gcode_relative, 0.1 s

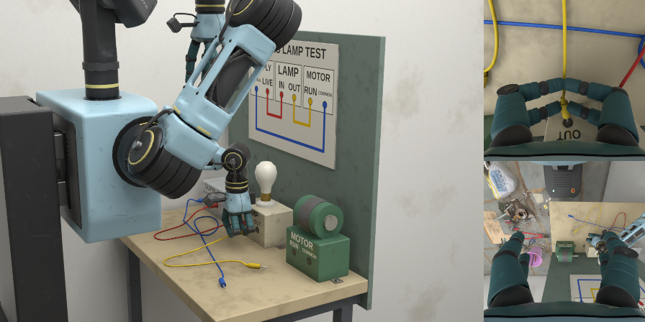R 285 15 477, 0 0 -100, 0 100 0, 112, tips 19 -66 131, 19 66 131, -19 66 131, -19 -66 131. L 469 231 27, 2 0 -100, 20 98 1, 0, tips 19 5 109, 19 -6 109, -19 -11 107, -19 11 107. Base. Camera -307 -1123 635, 49 84 -25, 86 -50 0

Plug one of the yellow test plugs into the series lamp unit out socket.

T2 G91 G1 X3.7 Y-0.7 Z0.0
